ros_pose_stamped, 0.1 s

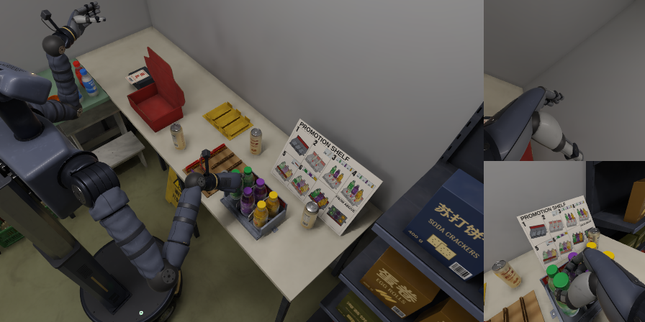R 494 -376 204, 63 33 -71, 46 -89 0, 15, tips 14 27 124, 15 68 125, 7 45 62, -10 43 56, -22 42 51. L 547 331 606, 92 -40 5, -40 -92 -1, 96, tips 15 12 123, 21 -106 124, 4 -106 125, -13 -107 122, -28 -104 102. Base. Camera -70 -867 1272, 47 38 -80, 62 -78 -1
right_pose: {position: {x: 0.4942, y: -0.3764, z: 0.2036}, orientation: {x: -0.898, y: -0.219, z: -0.371, w: 0.091}}
right_gripper: {position: 0.0151}
right_thumb: {thumb_x: 0.0138, thumb_y: 0.0265, thumb_z: 0.1241}
right_index: {index_x: 0.0151, index_y: 0.0678, index_z: 0.1252}
right_middle: {middle_x: 0.0065, middle_y: 0.0455, middle_z: 0.0623}
right_ring: {ring_x: -0.0103, ring_y: 0.0432, ring_z: 0.0556}
right_little: {little_x: -0.0220, little_y: 0.0420, little_z: 0.0506}
left_pose: {position: {x: 0.5469, y: 0.3306, z: 0.6062}, orientation: {x: 0.675, y: -0.143, z: 0.710, w: 0.145}}
left_gripper: {position: 0.0960}
left_thumb: {thumb_x: 0.0150, thumb_y: 0.0120, thumb_z: 0.1231}
left_index: {index_x: 0.0211, index_y: -0.1056, index_z: 0.1242}
left_middle: {middle_x: 0.0040, middle_y: -0.1062, middle_z: 0.1253}
left_ring: {ring_x: -0.0126, ring_y: -0.1069, ring_z: 0.1215}
left_little: {little_x: -0.0281, little_y: -0.1044, little_z: 0.1022}
base: {forward: 0.0000, left: 0.0000, turn_left: 0.000}

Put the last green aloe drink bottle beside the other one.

right_pose: {position: {x: 0.4929, y: -0.3764, z: 0.1914}, orientation: {x: -0.899, y: -0.215, z: -0.371, w: 0.089}}
right_gripper: {position: 0.0004}
right_thumb: {thumb_x: 0.0164, thumb_y: 0.0425, thumb_z: 0.1201}
right_index: {index_x: 0.0174, index_y: 0.0519, index_z: 0.1208}
right_middle: {middle_x: 0.0066, middle_y: 0.0455, middle_z: 0.0622}
right_ring: {ring_x: -0.0105, ring_y: 0.0435, ring_z: 0.0555}
right_little: {little_x: -0.0216, little_y: 0.0420, little_z: 0.0505}
left_pose: {position: {x: 0.5464, y: 0.3309, z: 0.6062}, orientation: {x: 0.674, y: -0.143, z: 0.710, w: 0.145}}
base: {forward: 0.0000, left: -0.0001, turn_left: 0.000}
